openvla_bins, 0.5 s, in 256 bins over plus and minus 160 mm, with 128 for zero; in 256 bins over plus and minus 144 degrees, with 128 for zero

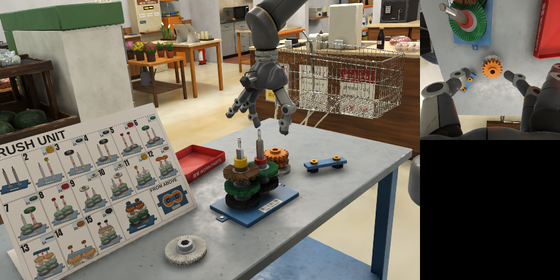R 164 -48 1044, 8 93 36, -66 -22 72, 73, tips 0 -55 176, 30 124 158, 0 41 178, -30 125 157. Base. Camera 1306, -9 -93 -35

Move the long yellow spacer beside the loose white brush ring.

80 106 40 128 128 128 80 128 137 128 128 128 128 128 125 128 128 128 128 128 128 128
